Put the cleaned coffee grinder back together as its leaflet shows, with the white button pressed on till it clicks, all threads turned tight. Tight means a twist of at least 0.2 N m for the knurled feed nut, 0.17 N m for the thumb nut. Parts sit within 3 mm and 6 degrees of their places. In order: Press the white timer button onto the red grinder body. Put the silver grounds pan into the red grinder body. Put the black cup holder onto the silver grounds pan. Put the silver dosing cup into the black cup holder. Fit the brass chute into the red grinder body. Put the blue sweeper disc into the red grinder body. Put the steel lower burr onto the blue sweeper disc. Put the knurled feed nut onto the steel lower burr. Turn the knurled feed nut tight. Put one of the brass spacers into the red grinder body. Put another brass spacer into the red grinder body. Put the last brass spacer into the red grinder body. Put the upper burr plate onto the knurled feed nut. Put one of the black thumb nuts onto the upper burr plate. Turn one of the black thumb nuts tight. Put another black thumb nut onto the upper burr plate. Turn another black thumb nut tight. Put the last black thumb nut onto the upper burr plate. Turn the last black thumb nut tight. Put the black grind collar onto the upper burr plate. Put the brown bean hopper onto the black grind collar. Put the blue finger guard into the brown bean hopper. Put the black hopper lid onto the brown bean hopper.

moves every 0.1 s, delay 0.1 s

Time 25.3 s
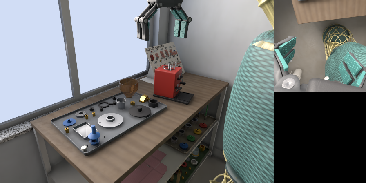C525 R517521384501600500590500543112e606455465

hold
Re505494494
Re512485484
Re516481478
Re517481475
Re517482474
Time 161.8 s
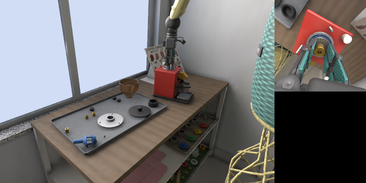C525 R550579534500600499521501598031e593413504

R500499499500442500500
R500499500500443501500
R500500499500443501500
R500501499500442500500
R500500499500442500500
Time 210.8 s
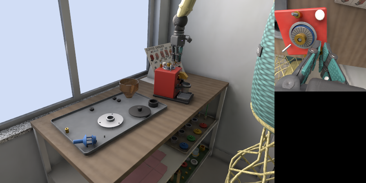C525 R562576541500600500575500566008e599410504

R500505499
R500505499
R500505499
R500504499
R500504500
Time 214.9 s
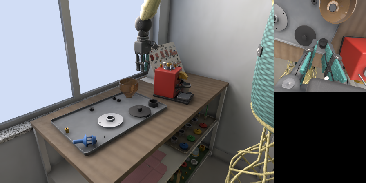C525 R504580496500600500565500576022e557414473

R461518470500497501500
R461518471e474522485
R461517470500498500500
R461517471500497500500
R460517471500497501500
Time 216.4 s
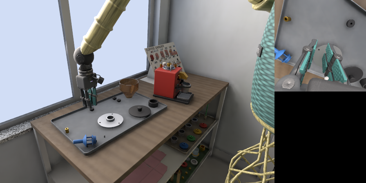C525 R439610446501600500553500585025e517459439

R461518470500498501500e489541495
R461518472500498501500e491545499
R461518471500497501500e491550495
R468518476e494546494
R480519485e496538496
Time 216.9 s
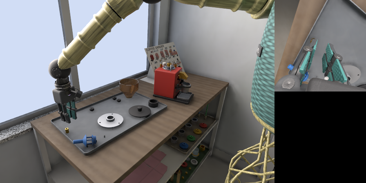C525 R417620430501600500549500587025e511483435

R491515494e499523500
R498507500
hold
R500499500
hold
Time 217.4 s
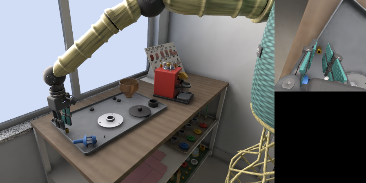C525 R414625427501600500549500587025e510495434

R501500500
R502501500
R504502499
R504502498
R504501498
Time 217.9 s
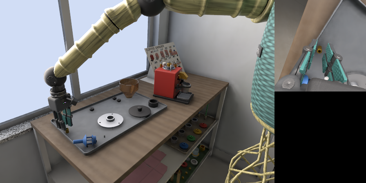C525 R415625427500600500549500587025e510494434

R504502498
R504503498
R503504499
R501504499
R500505500
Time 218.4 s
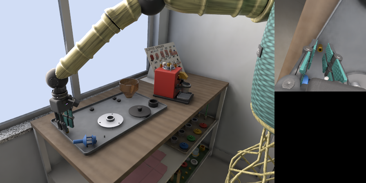C525 R417627426500600500549500587025e510493434

R500505500
R500504500
R500503500
hold
hold
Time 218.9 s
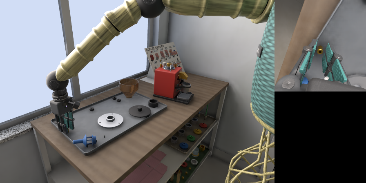C525 R417629426500600500549500587025e510496433

R500500500501500501475
hold
R501500500500500500500
hold
hold
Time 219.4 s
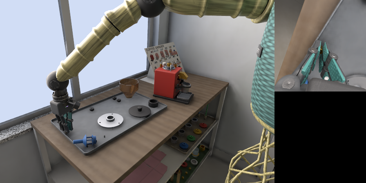C525 R417629426500600500549500587008e510495433

hold
R503491501
R508482505
R520477515500499500500
R534479523500498499500
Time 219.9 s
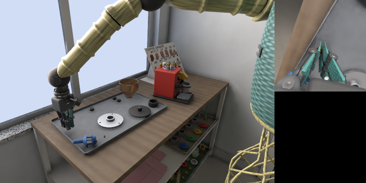C525 R419625428499600500549500587008e510490434

R540479528499498499500
R542480529499497499500
R542479528500497499500
R543479528500497499500e517460525
R542479529e519463527
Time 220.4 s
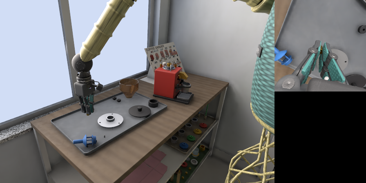C525 R441613443499600500544500590008e517464445

R542480530500498499500e520465526
R542480529500497499500
R542480528500497499500
R542480529500497499500
R542480529500497499500
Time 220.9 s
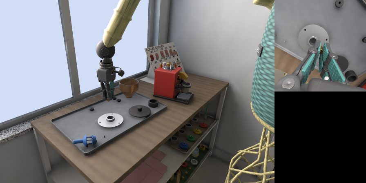C525 R464602459499600500540500592008e528444459

R542480529500498499500
R542480530500498499500
R542480529500497499500
R542480529500497499500
R542480529500497499500
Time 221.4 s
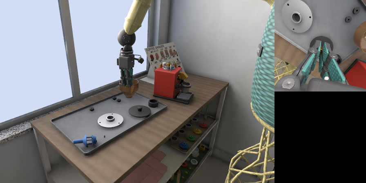C525 R488591475499600500535500594008e544428471

R542480529e536478524
R542480528500498499500e538479524
R542480529500497499500
R541479529500497500500
R541480529500498500500
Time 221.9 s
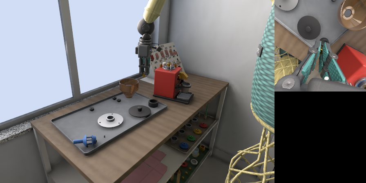C525 R511580491499600500531500595008e564416484

R542480529500498499500
R542481529501497499500
R542482530501497499500
R542483530500498499500
R543487530500498499500
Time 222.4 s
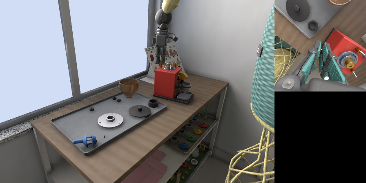C525 R532570506499600500526500597008e588406493

R542492529501497499500e542495516
R530502521e525501514
R516509513e506505508
R506508506e497504503
Re497501500
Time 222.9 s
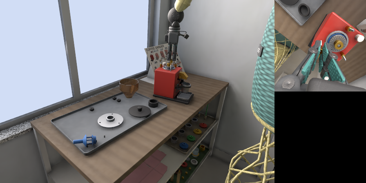C525 R550569519499600500523500597008e606405502

R500499499500500500500
hold
R500500500
R500502500
R500504500
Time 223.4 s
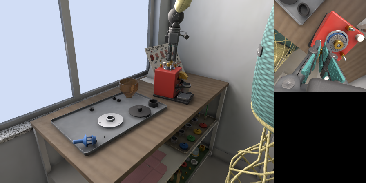C525 R550569519499600500523500597008e606406502

R500505499
R500505499
R499505500
R499505500
R500505499
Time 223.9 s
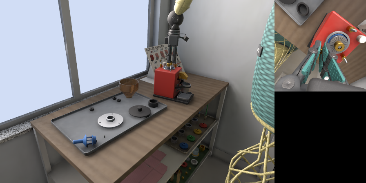C525 R550573519499600500523500597008e603407503

R500504499
R500504500
R500505500
R500505499
R500505499
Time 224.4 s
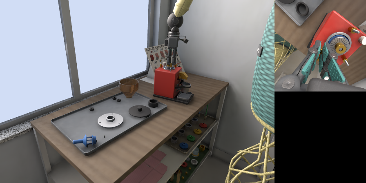C525 R550575519499600500523500597008e601409504

R500505499
R500505500
R500504500
R500504499
R500505499
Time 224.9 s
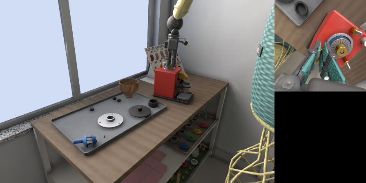C525 R550578519499600500523500597008e598411504

R500505499
R500505499
R500505500
R500504500
R500504499
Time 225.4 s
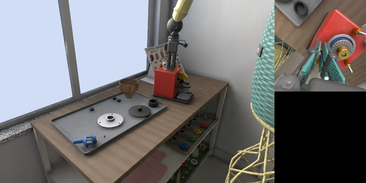C525 R550581519499600500523500597008e596412505

R500505499
R500505499
R500500499
hold
R500500500
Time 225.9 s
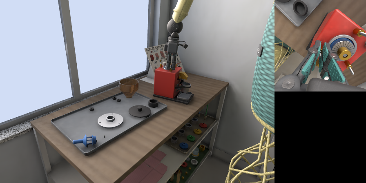C525 R550582519499600501523500597008e594413505

hold
hold
hold
R500500500500500500511
hold
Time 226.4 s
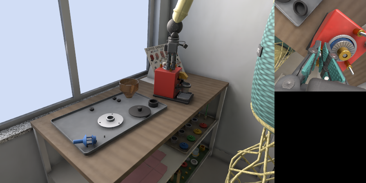C525 R550582519499600500523500597008e594413505

hold
hold
R500498499
R500488499
R499478498
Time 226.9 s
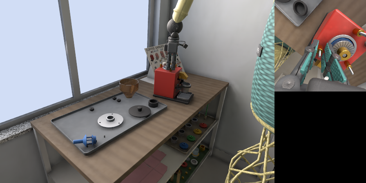C525 R550582519499600500523500597019e595413505

R490472491
R478472481500500500506
R467481473
R461492469500500499512
R460504469
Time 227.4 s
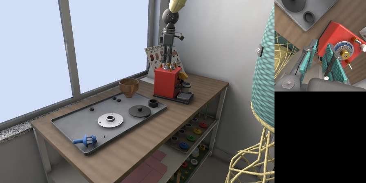C525 R540570510499600500523500597028e596405497

R462513470500500500505e462510487
R464519470e460515488
R465523471499500501505e458518486
R465525471e458520485
R465526472500500501505e459522484
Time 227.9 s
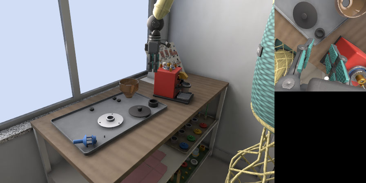C525 R519579494500600500523500597042e574411488

R466526473
R466526473500500500505
R466526472
R466526472
R466526472
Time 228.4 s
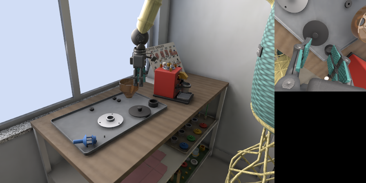C525 R500593478501600500523500597052e551424478

R466526472
R466526473
R466526473
R466526473
R466525472
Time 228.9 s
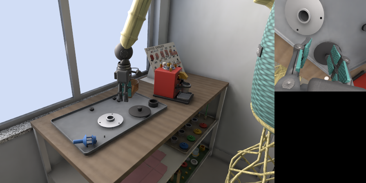C525 R483607464501600500523500597052e534440466

R466525472e478531483
R468526474
R477524482
R488521490500499501500
R495512496
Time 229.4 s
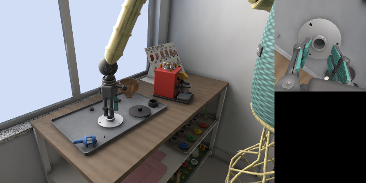C525 R466622450501600500523500597052e522457457

R499504499
hold
hold
hold
R500501500
R499503500
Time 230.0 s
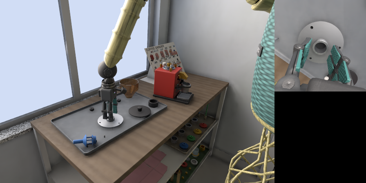C525 R465624449500600500522500597052e521460456

R499505500
R500505500
R500504500
R500504500
R500504500
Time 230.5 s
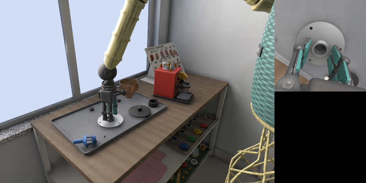C525 R465627449500600500522500597052e520462456

R500504500
R500504500
R500504500
R500503500
hold
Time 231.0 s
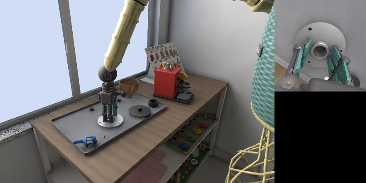C525 R465629449500600500523500597052e520464456

R500500499
R500500499500500500479
hold
hold
hold
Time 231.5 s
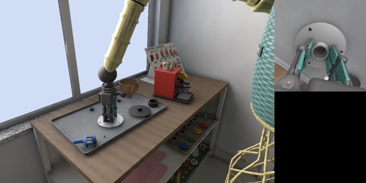C525 R465629449500600500523500597043e520464456

hold
hold
R502490501
R506479505500501500500
R515469515500504500500
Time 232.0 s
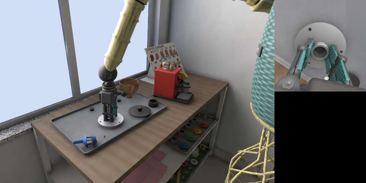C525 R465627450500600500523500597041e520463456

R525464524500507500500
R530463529500509500500
R531464530500511500500
R530464529500511499500
R531463529500510499500e530465521
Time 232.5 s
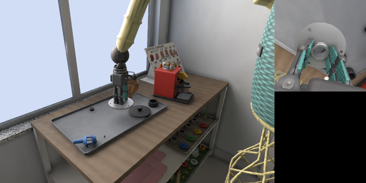C525 R479608464499600500538500593041e530443463

R531464530500510499500e532466522
R532465531500511499500e532468519
R533466532500512499500e533469517
R533467531500511500500e534470516
R533468532500511500500e535472515
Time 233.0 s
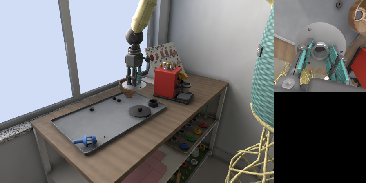C525 R495591479500600500554500584041e548425473

R534469533500512499500
R534469533500512499500
R533469533500511500500
R534470533500512500500
R535472534500512499500
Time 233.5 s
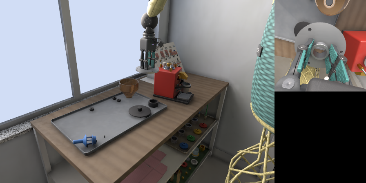C525 R515573499499600500572501569041e568410481

R536477535500512499500
R537483536500513499500
R539491538500514499500
R539497539501514499500e526498517
R539503538501513500500e523502519
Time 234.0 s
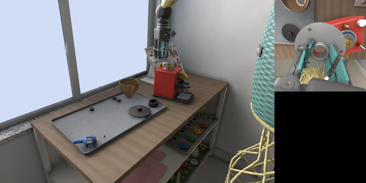C525 R535564519500600499587501549041e587403488

R537507536500512500500e518505518
R527511526500508500500e509509515
R515514515501503499500e500510511
R505509505501501499500
R501502500
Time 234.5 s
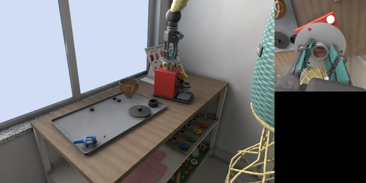C525 R550570533499600499593501536041e596406498

hold
R501498499
hold
R499501500
R500503500500500499500
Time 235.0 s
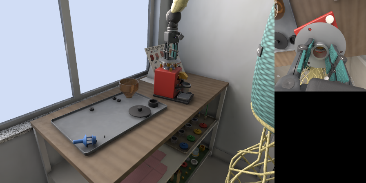C525 R550570533500600500594500535041e595406498

R500504499
R500504499
R500504499
R500504500
R500504499
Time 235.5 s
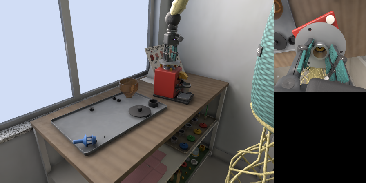C525 R550574533501600500594500535041e593408499

R500504499
R500504499
R500503499
R500503499
R500504499
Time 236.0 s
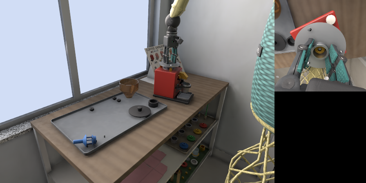C525 R550576533501600500594500535041e591410500

R500504500
R500503500
R500498499
hold
hold
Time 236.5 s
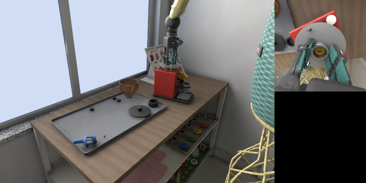C525 R550578533501600500594500535041e591411501

hold
hold
hold
R500500500500500500510
hold
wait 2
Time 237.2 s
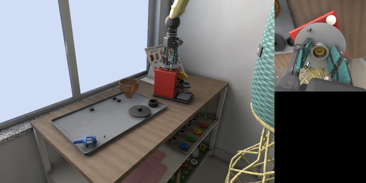C525 R550578533501600500594500535052e591412501

R500498499
R498489498
R493480496
R479477489501497500500
R463481482501494500496
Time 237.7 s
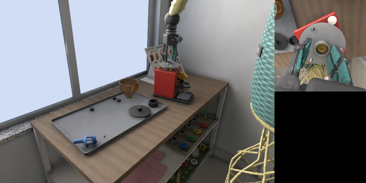C525 R548572532500600500593500536052e592409499

R454489478500492500500
R452497478499492500500
R454505479500492500500
R454511479500492500495
R454516478500492501500
